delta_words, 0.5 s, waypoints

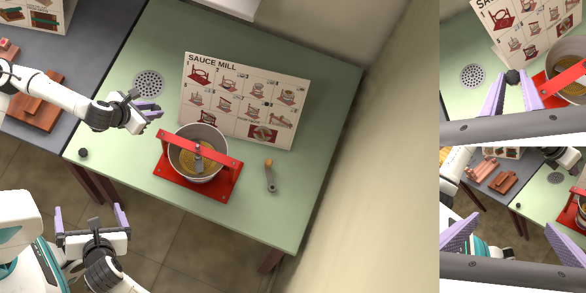R -290 1256 304, -32 67 67, 94 30 15, 128. L -158 1421 650, 45 78 43, 69 0 -73, 27. Base. Camera 1651, 2 94 35, 100 -2 0

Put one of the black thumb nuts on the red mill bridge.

L right 5 down 5 near 75 ccw 1 close 27 B500500500
